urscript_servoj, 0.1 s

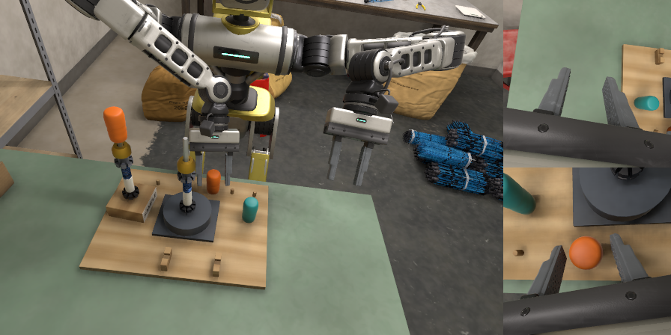R joints 127 11 -123 126 -107 56 110, 392 -13 49, 51 9 -85, 18 -98 0, 54. L joints 138 64 -120 122 83 -65 -127, 474 244 193, 64 -8 -77, -12 -99 0, 40. Torso joints 298. Base. Camera 906 39 607, -72 5 -70, -5 99 12
servoj([2.2242, 0.1846, -2.1552, 2.1925, -1.8749, 0.9720, 1.9149]) # right
rq_move(130) # right
servoj([2.4071, 1.1137, -2.0867, 2.1350, 1.4559, -1.1419, -2.2154]) # left
rq_move(161) # left
set_torso([0.298])
set_base([0.000, 0.000, 0.0000])

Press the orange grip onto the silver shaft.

servoj([2.2264, 0.1861, -2.1535, 2.1927, -1.8712, 0.9725, 1.9120]) # right
rq_move(222) # right
